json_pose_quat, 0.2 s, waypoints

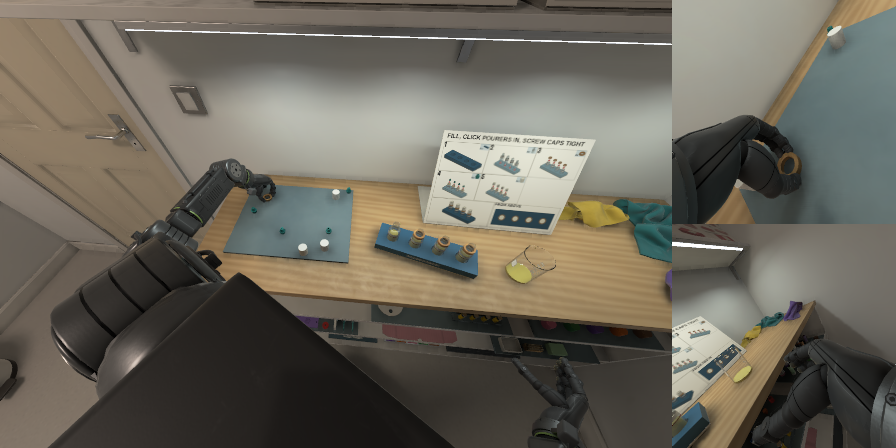R 411 -271 919, 77 54 -34, 57 -82 0, 81, tips 13 -10 103, 18 89 104, 4 90 105, -11 90 102, -24 88 86. L 445 600 873, 0 0 -100, -100 -4 0, 26, tips 12 -19 104, 20 -56 105, 6 -58 105, -8 -33 52, -17 -33 47. Base. Head 36 52. Camera 112 45 1473, 50 36 -79, 59 -81 0
{"right": {"position": [0.411, -0.271, 0.919], "rotation": [0.174, -0.781, -0.244, -0.548], "gripper": 0.081, "thumb": [0.013, -0.010, 0.103], "index": [0.018, 0.089, 0.104], "middle": [0.004, 0.090, 0.105], "ring": [-0.011, 0.090, 0.102], "little": [-0.024, 0.088, 0.086]}, "left": {"position": [0.445, 0.600, 0.873], "rotation": [0.001, 0.723, -0.691, 0.002], "gripper": 0.026, "thumb": [0.012, -0.019, 0.104], "index": [0.020, -0.056, 0.105], "middle": [0.006, -0.058, 0.105], "ring": [-0.008, -0.033, 0.052], "little": [-0.017, -0.033, 0.047]}, "base": [0.000, 0.000, 0.000], "head": [0.626, 0.910]}

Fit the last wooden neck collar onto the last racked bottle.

{"left": {"position": [0.449, 0.582, 0.908], "rotation": [0.002, 0.704, -0.710, 0.002], "gripper": 0.011, "thumb": [0.013, -0.030, 0.102], "index": [0.019, -0.049, 0.103], "middle": [0.005, -0.054, 0.104], "ring": [-0.008, -0.033, 0.050], "little": [-0.017, -0.033, 0.045]}}
